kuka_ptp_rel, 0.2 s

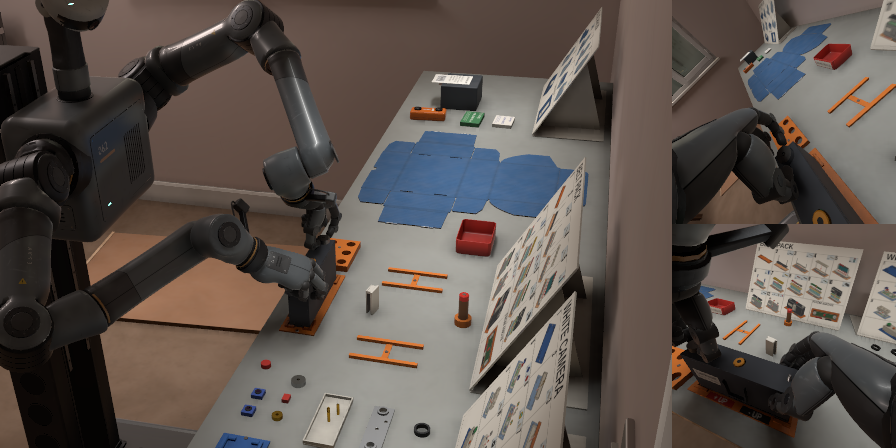R joints 19 60 -36 135 35 -58 79, 510 -93 920, 2 51 -86, 100 -2 1, 34, tips 17 21 124, 26 71 124, 6 71 124, -14 43 56. L joints 120 30 -120 86 -72 86 -35, 508 55 936, 0 -1 -100, -16 -99 1, 18, tips 17 -22 108, 26 -70 109, 6 -44 74, -13 -40 66. Torso joints 612. Base. Camera 929 -1412 1789, -23 85 -47, 97 24 -3

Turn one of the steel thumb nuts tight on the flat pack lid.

R: GRIP(19.3)
L: PTP_REL {A1 -4.34, A2 -2.55, A3 -0.02, A4 -10.02, A5 10.41, A6 7.48, A7 12.93}
L: GRIP(17.7)
